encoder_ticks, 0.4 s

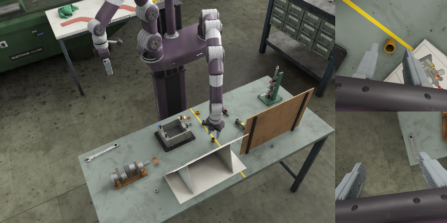R joints 79 -3 5 124 0 54 19, 113 -456 502, 0 0 -100, 99 -14 0, 94. L joints -27 80 17 54 -1 29 -36, 479 -25 69, 0 1 -100, 89 45 0, 44. Torso joints 918. Base. Camera 1290 -641 1364, -63 26 -73, 45 89 -7
2945,2012,2109,3457,2046,2663,2266,94,1739,2964,2239,2664,2041,2377,1641,44,918,0,0,2048

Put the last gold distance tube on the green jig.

2945,2012,2109,3457,2046,2663,2266,94,1737,3054,2213,2590,2041,2385,1642,44,918,0,0,2048
